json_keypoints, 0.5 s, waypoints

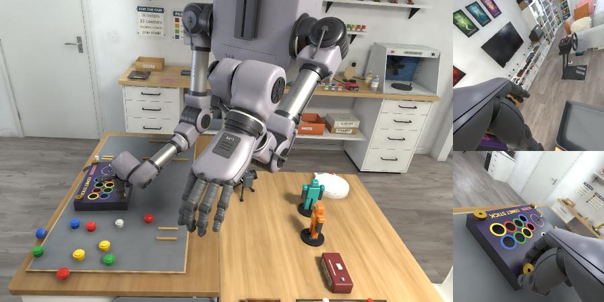R 344 -334 951, 0 0 -100, -52 -85 -1, 17, tips 16 31 125, 22 61 125, 5 63 125, -12 43 56, -28 40 51. L 589 255 1362, 0 0 -100, -100 0 0, 96, tips 15 12 123, 26 -105 124, 5 -106 125, -16 -106 122, -40 -102 103. Base. Camera 958 523 1723, -73 -48 -48, -58 81 7
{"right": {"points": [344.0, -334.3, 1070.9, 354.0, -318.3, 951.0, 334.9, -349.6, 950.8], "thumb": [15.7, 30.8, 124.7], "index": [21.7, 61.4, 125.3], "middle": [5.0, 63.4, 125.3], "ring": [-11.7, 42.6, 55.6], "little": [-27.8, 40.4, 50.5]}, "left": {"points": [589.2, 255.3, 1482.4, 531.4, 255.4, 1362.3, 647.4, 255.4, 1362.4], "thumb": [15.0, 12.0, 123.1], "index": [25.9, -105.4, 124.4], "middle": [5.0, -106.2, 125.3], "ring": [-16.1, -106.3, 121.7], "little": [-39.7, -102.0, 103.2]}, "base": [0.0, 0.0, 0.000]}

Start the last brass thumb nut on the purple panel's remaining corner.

{"right": {"points": [344.3, -334.5, 1072.7, 355.1, -331.8, 952.7, 334.2, -337.4, 952.7], "thumb": [15.7, 43.8, 120.7], "index": [20.9, 55.8, 123.3], "middle": [5.0, 55.4, 122.4], "ring": [-11.5, 41.7, 56.2], "little": [-27.4, 39.7, 51.1]}, "left": {"points": [589.4, 255.6, 1482.3, 531.4, 255.6, 1362.3, 647.4, 255.6, 1362.3]}}
